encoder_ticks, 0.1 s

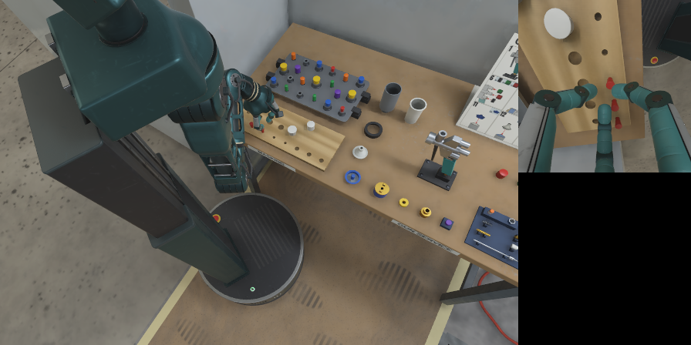R joints -60 -9 132 -40 -105 -124, 263 176 62, 1 0 -100, -97 24 -1, 22, tips 0 -20 152, 17 10 153, -17 10 152. Torso joints 680. Base. Camera 44 -425 981, 11 43 -90, 86 -49 -13
1371,1951,3546,1594,856,642,22,0,-20,152,17,10,153,-17,10,152,680,0,0,2048

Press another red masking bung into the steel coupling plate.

1354,1938,3545,1594,854,662,23,0,-20,152,17,9,152,-17,10,152,680,0,0,2048
